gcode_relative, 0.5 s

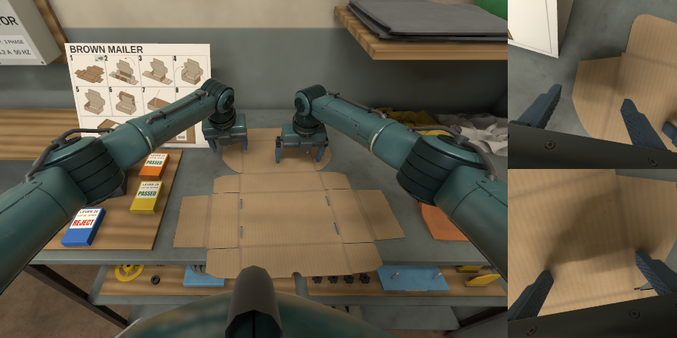R 641 -132 16, 13 0 -99, 4 -100 0, 110. L 660 71 44, 30 -5 -95, 4 -100 6, 80. Base. Head 0 46. Camera 109 -1 515, 70 0 -72, 0 -100 0

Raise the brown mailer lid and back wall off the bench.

T1 G91 G1 X0.5 Y-0.3 Z-4.5 A0.0 B0.0 C0.0 S110.0
T2 G91 G1 X2.0 Y0.4 Z-25.3 A0.1 B-0.1 C0.1 S79.7
